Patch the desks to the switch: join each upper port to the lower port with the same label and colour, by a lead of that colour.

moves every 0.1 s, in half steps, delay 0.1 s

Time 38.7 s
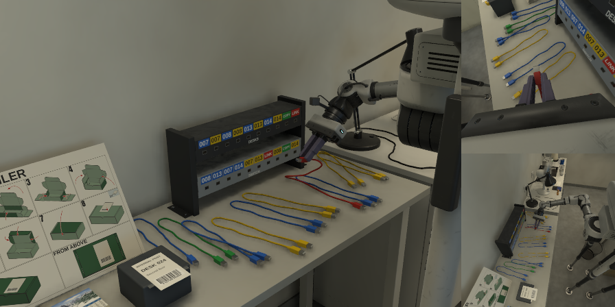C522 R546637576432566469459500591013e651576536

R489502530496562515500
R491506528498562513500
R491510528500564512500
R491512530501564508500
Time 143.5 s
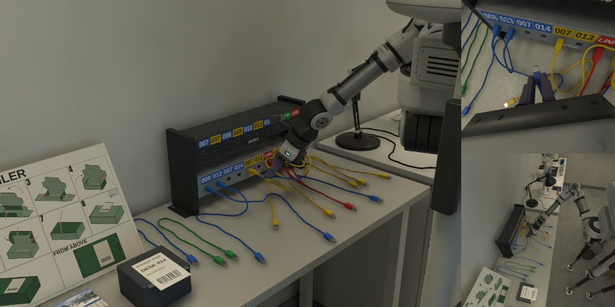C522 R521649572447582522538500592013e623546548

R464518504500558500500e498610533
R460518513500558502500e463588533
R461516521502546502500
R466512524500530500500
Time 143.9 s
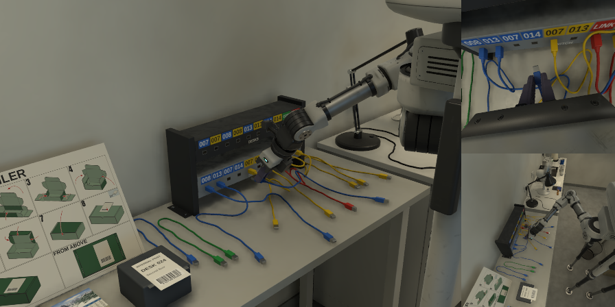C522 R511653575460582542572500569013e618566554

R472506525500514500500
R480502524500506500500
R485500517
R490500512
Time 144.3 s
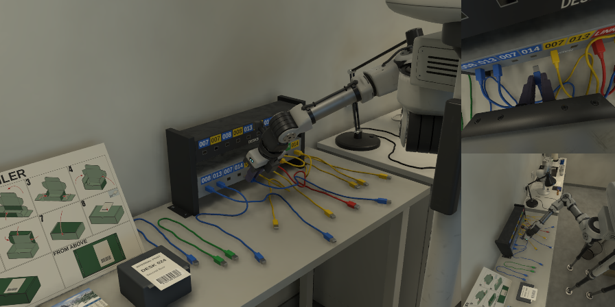C522 R508654579462582543576500566013e612569556

R493500507
hold
hold
hold
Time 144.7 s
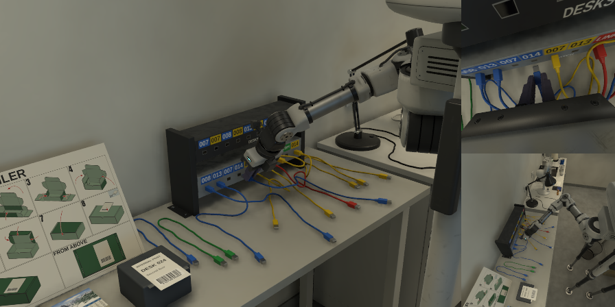C522 R507654580462582543575500566013e611569556

hold
hold
hold
R496500503498500500500
R493500505496500501500
